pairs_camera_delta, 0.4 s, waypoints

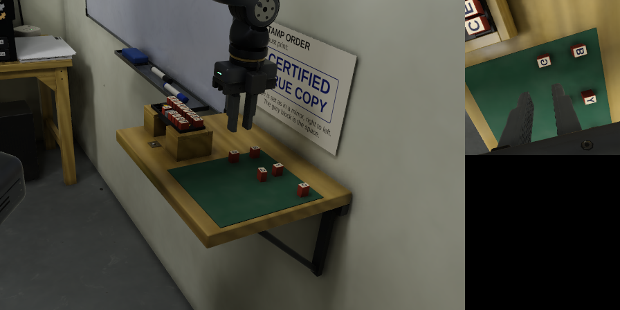R 14 -60 924, -10 88 47, 85 -17 50, 23. Base. Camera 1304, 9 -88 -47

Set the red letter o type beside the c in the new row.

position x=+121 y=+89 z=-48 rotation rx=+0.2 ry=+0.1 rz=-0.3 | base forward=+0 left=+0 turn_left=+0.0
